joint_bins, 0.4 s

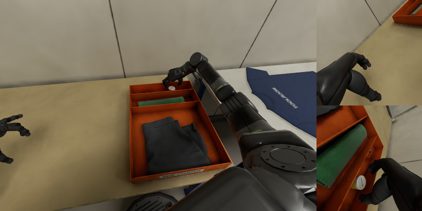R joints 51 44 -25 56 82 -72 -89, 600 -425 82, 35 -13 -93, 33 94 0, 66, tips 15 6 124, 24 87 125, 6 87 126, -10 40 66, -22 39 60. L joints 27 56 -13 113 66 -68 -1, 480 290 167, 15 -8 -98, -85 49 -17, 75, tips 15 4 125, 21 -85 125, 4 -86 125, -17 -145 97, -39 -124 85. Torso joints 305. Base. Head -28 46. Camera 79 -38 595, 59 -33 -74, -47 -88 2

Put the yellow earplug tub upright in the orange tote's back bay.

135 133 129 139 127 117 141 175 128 128 128 128 128 128 128 128 128 128 128 128 128 128 128 128 128 128 128 128 128 128 200 128 128 128 128 128 128 128 128 128 128 128 128 128 128 128 128 128 128 128 128 128
